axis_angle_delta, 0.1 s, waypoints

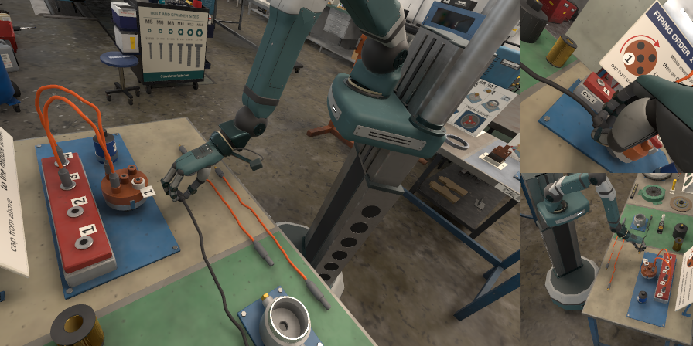R 488 369 935, 23 18 -96, 74 61 29, 13, tips 16 34 124, 21 62 125, 4 61 124. Base. Camera 356 800 1403, -6 -77 -63, -97 -10 21

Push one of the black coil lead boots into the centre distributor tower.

position: 5.6 -2.8 3.3; rotation: 0.74 0.20 -0.64 32.7; gripper: 0.0; thumb: 0.2 2.0 -0.7; index: -0.1 -1.5 -0.6; middle: 0.0 -0.5 -0.2
base: 0.0 0.0 0.0
